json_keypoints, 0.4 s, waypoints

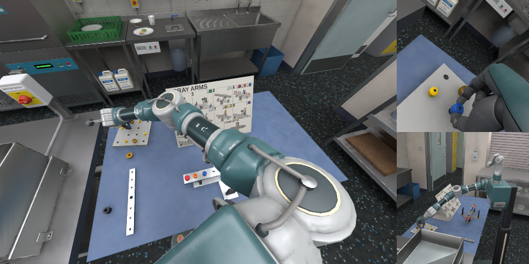R 737 19 48, 5 -2 -100, 94 -34 6, 6, tips 16 31 124, 16 59 125, 7 44 69, -10 40 61, -20 39 55. Base. Head -35 54. Camera 115 -43 651, 48 -33 -81, -57 -82 0
{"arm": {"points": [730.9, 20.9, 167.9, 725.1, 23.1, 47.4, 749.5, 14.2, 48.9], "thumb": [15.5, 30.6, 123.9], "index": [16.4, 59.3, 125.5], "middle": [6.7, 44.0, 68.6], "ring": [-9.5, 39.7, 60.5], "little": [-20.4, 39.1, 54.6]}, "base": [0.0, 0.0, 0.000], "head": [-0.607, 0.949]}

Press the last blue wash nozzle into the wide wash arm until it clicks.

{"arm": {"points": [678.0, -2.9, 197.9, 674.5, -2.6, 77.6, 693.7, -8.0, 78.7], "thumb": [16.5, 41.5, 121.0], "index": [17.5, 48.4, 121.8], "middle": [6.8, 44.1, 65.2], "ring": [-9.5, 40.7, 57.1], "little": [-20.7, 39.8, 51.8]}, "base": [-0.3, 0.7, -0.001], "head": [-0.598, 0.947]}
